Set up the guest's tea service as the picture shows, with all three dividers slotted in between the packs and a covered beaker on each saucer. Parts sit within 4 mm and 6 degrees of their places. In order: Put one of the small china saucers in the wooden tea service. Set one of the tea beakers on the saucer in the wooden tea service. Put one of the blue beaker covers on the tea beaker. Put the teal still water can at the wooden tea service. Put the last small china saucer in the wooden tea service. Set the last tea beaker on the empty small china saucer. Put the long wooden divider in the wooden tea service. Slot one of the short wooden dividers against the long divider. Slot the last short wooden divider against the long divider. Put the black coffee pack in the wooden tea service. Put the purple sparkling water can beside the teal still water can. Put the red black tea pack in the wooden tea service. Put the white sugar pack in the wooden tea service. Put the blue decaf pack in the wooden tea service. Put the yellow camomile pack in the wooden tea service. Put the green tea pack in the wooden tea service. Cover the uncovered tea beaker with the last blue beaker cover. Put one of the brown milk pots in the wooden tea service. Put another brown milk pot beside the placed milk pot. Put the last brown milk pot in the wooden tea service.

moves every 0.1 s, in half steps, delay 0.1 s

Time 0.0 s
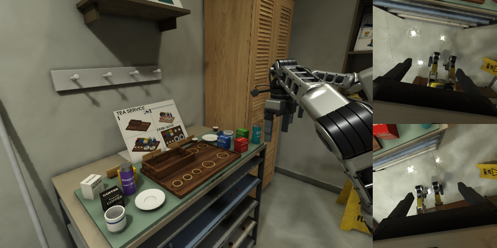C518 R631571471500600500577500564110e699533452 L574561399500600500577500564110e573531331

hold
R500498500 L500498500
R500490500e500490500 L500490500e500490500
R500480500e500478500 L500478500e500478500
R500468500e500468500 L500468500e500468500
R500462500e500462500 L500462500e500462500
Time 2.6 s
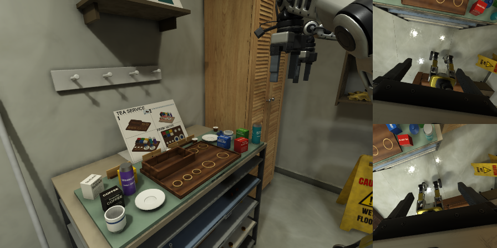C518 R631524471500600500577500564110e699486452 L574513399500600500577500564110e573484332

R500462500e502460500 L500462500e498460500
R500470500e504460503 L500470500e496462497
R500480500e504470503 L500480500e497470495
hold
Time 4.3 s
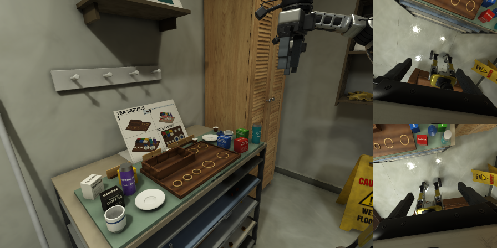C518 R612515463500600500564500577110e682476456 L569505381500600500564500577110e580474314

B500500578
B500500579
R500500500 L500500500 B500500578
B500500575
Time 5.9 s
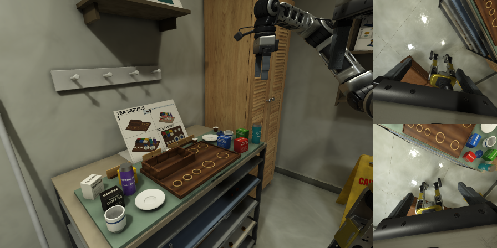C518 R564514423500600500518500598110e628476452 L566504331500600500518500598110e608474278

B556498449
L497500504 B562497444
B565496440
R500502502 B567496439
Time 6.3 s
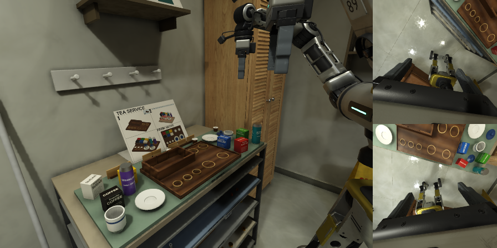C518 R551514443500600500532500595110e619476462 L540504351500600500532500595110e574474293

B566496439
B564497441
B559497445
B553497451
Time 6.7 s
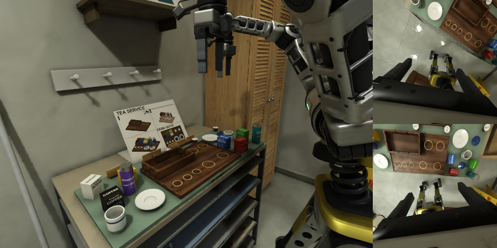C518 R540515469500600500549500587110e611476476 L513505381500600500549500587110e536474317

B545498459
B535499468
B524500478
L503498494 B512500489
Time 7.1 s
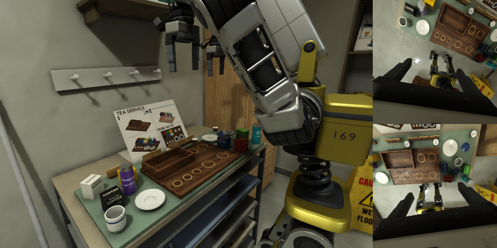C518 R535515489500600500559500580110e606476486 L497505405500600500559500581110e512474339

R501498496 L503498494
hold
hold
hold
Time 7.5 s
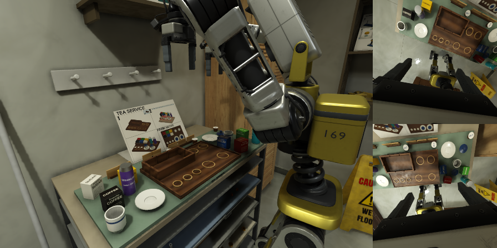C518 R535515491500600500561500579110e605476488 L495504408500600500561500579110e509474342

R500500502
hold
hold
hold
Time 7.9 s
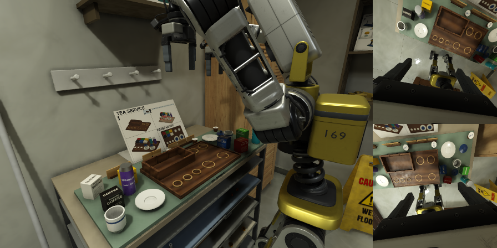C518 R535515491500600500561500579110e605476488 L495504408500600500561500579110e509474342

R500502502
R500510512500504500500e499510514
R499526526500510500500e499522526
R498562542500514500500
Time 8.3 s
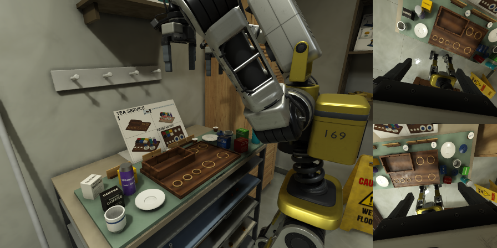C518 R535515492500600500562500579110e605477489 L495504408500600500561500579110e509474342

R496594552500518500500
R497610556500520500500e504552552
R497614558500520500500e503566560
R497614558500520500500e500564551
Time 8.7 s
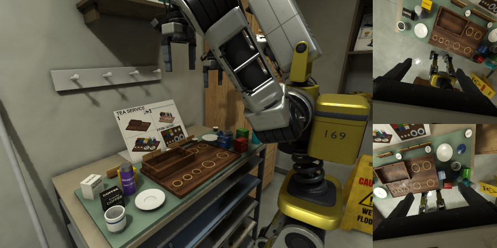C518 R534533502500600500571500570110e606485498 L495504408500600500561500579110e509474342

R497614556500520500500e498566544
R498614555500520500500
R497614556500520502500
R495614556502520500500e493564527
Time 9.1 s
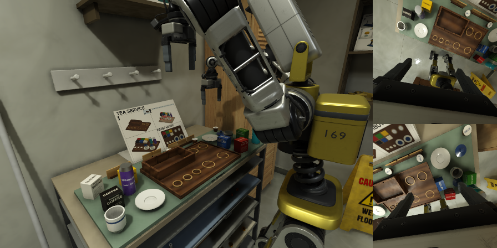C518 R534557514500600500581500559110e605499508 L495504408500600500561500579110e509474342

R498614555502518500500
R496614552500518500500
R496614552500518502500
R496614552502518500500
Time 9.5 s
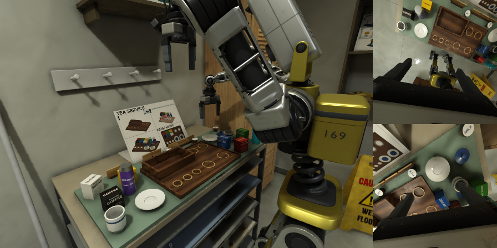C518 R533582526500600500588500547110e602512513 L495504408500600500561500579110e509474342

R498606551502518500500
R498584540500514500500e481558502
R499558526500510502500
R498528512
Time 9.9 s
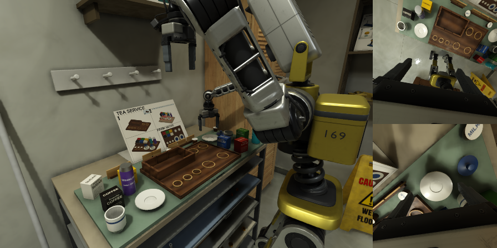C518 R533604537500600500593500536110e597525514 L495504408500600500561500579110e509474342

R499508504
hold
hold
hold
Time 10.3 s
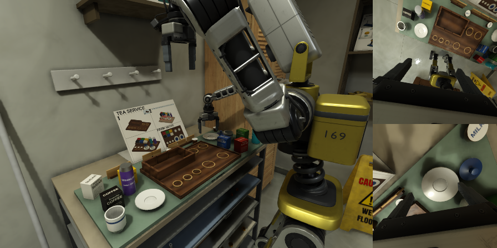C518 R533608538500600500594500534110e596528514 L495504408500600500561500579110e509474342

R507496493500520500500
R517494487500540500500
R523498484500548500500
R521502486500544500500
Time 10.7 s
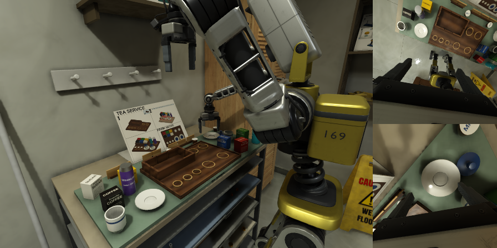C518 R534607537500600500598500520110e598527514 L495504408500600500561500579110e509474342

R512502490500526500500
hold
hold
hold
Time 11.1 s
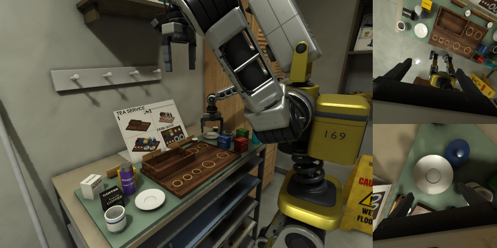C518 R537607535500600500600500500110e601526515 L495504408500600500561500579110e509474342

hold
R502492511500514500500
R508486524500530500500
R512492541500550500500
R514504552500564500500e502520502
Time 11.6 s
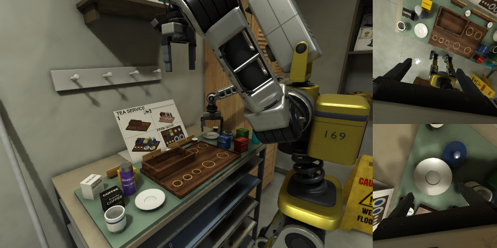C518 R538606537500600500599500490110e602525515 L495504408500600500561500579110e509474342

R514512545500558500500e495522503
R512510533500540500500
R505504515500520500500
hold
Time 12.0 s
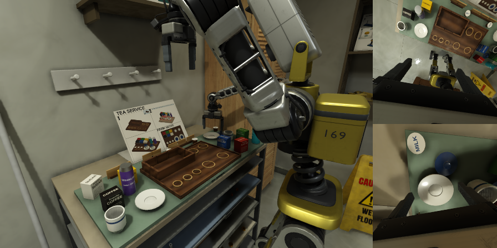C518 R540607546500600500588500452110e602529516 L495504408500600500561500579110e509474342

hold
R500500500500500500500
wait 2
R500520500
R500538500
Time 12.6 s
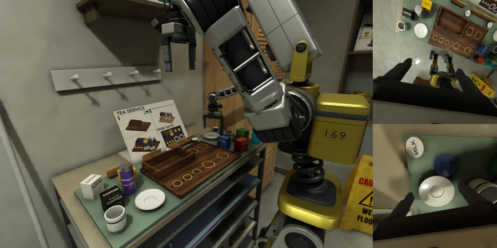C518 R541607547500600500586500449110e601529515 L495504408500600500561500579110e509474342

R500546500
R498538502
R496526497
R495512493
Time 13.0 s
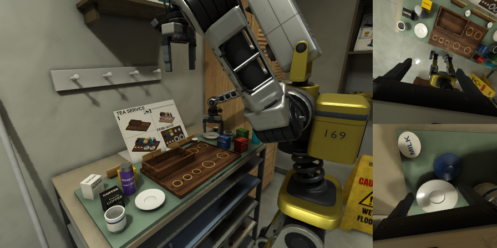C518 R541616547500600500586500449110e599533515 L495504408500600500561500579110e509474342

R494504489
R492502486
R494500491
R497498495500500500494
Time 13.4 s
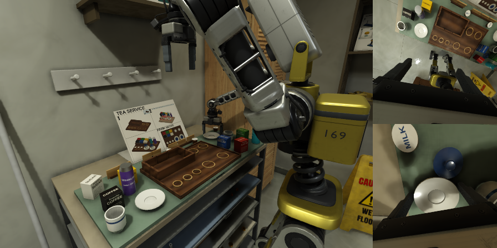C518 R539617545500600500586500449110e599534515 L495504408500600500561500579110e509474342

hold
R500500500500500500494
hold
R500496500
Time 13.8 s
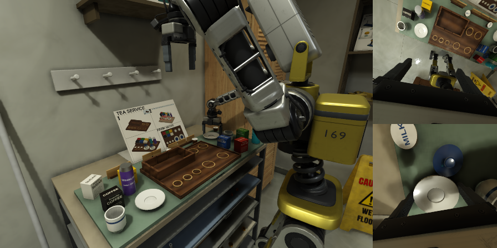C518 R539617544500600500586500449106e598534515 L495504408500600500561500579110e509474342

R500472498500498500500
R500444492500494500500
R499416473500482500500
R501406451500464500500
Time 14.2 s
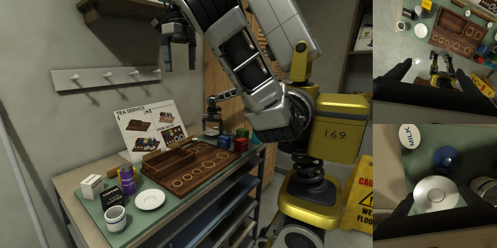C518 R539610543500600500588500452106e600531515 L495504408500600500561500579110e509474342

R502420427500444500500e535450501
R502446405498428500500e527462499
R500468394498420498500e519474498
R501480392500416500500e509482498
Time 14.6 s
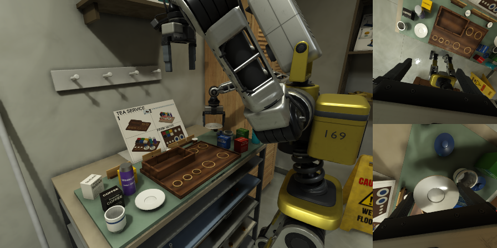C518 R539595526500600500600500494106e607521516 L495504408500600500561500579110e509474342

R501488390500416500500
R501490390498416500500
R501496390498416498500
R501502390500418500500
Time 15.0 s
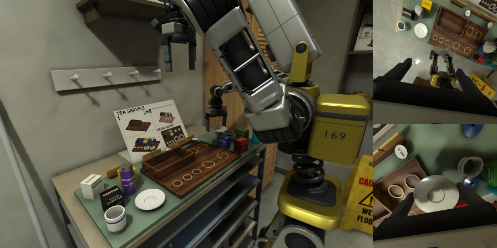C518 R539592503500600500584500554106e608518515 L495504408500600500561500579110e509474342

R501512390500418500500e465496493
R500526394498420500500e449500488
R499556410498432500500e445516489
R501582431498448500500e443536489
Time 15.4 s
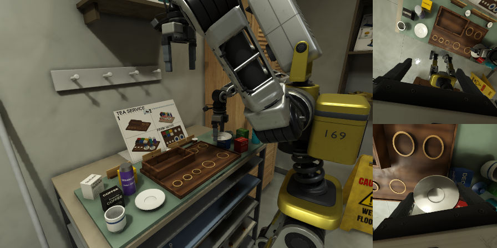C518 R539596480500600500539500592106e601517513 L495504408500600500561500579110e509474342

R502580456500466500500
R501560476500482500500
R500532490
hold
